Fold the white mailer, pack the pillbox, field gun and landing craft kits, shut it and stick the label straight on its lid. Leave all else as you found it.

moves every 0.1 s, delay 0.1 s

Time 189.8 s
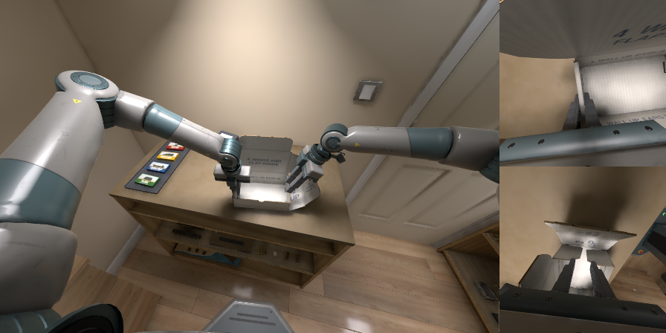C545 R539636356464593505489501401037e632553307 L486649359502598517600500490009e411540342

L499513499
hold
hold
L499512499
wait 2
L499505499499501500510
L499499499499501500509
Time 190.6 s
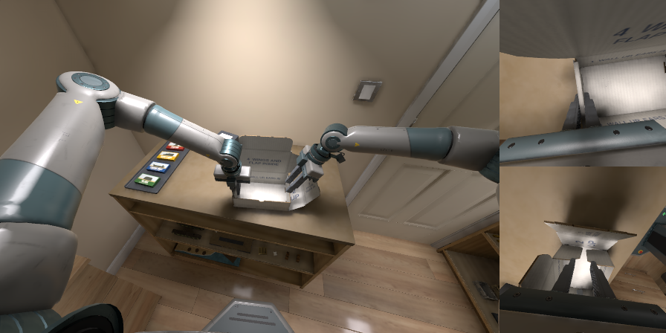C545 R539636357464593505489501401037e632553307 L486650359502598518600500490009e411541342

L500497500
L501491499500500499505
L502489498499501493500
L504485498498502486505
L504481499498503480500
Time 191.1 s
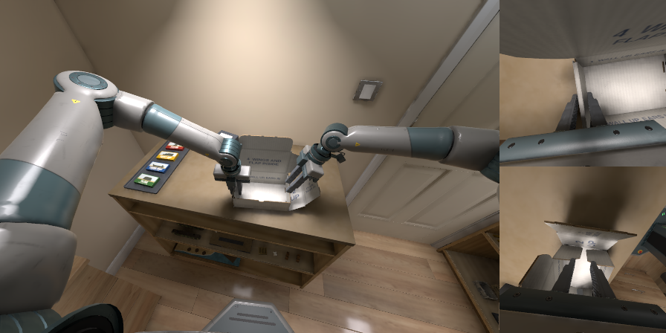C545 R539636356464593505490501401037e632553307 L486649358504599517599498489024e410540341

L504480499498504478503e449506480
L503480499498504477500e450509478
L502481499498504477503
L501482500498504477500
L500483500498504476500
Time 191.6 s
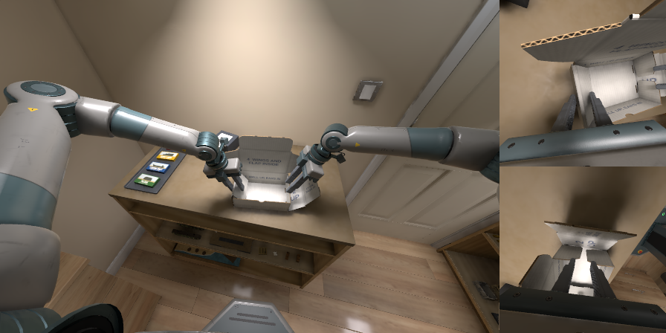C545 R539636356464593505490501401037e632553307 L488641358535593512593466485035e386544331

L500483500498504476500
L501483500498504478500
L501488501499503484500
L500494501500501491487
L498504501
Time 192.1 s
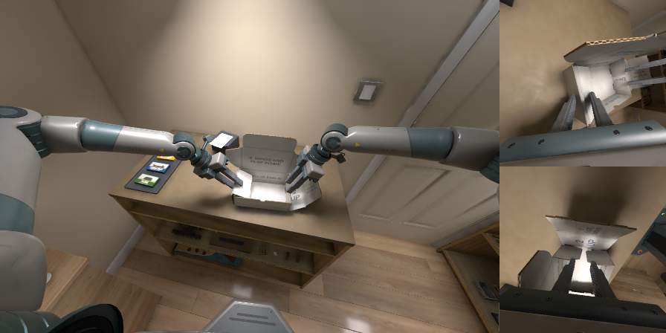C545 R540636356464593505489501401037e633553307 L488635358561579507579441482031e374552322

L496512500
L496512499500500500496
L498509499
L499508499e502502502
L500511499
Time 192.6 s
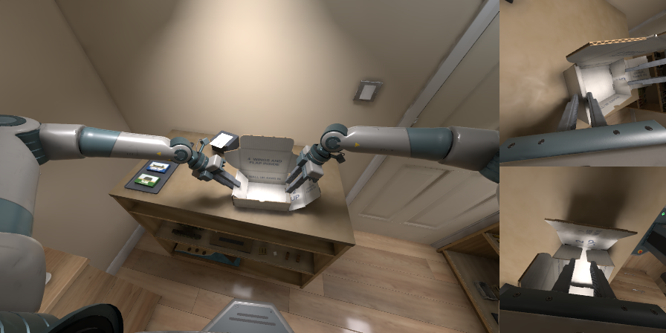C545 R539636356464593505490501401037e633553307 L487639359562578507578440482023e373554321

L500515499500501500496
L500521499500501500509
L500526499
L499529499500500502505
L498526499
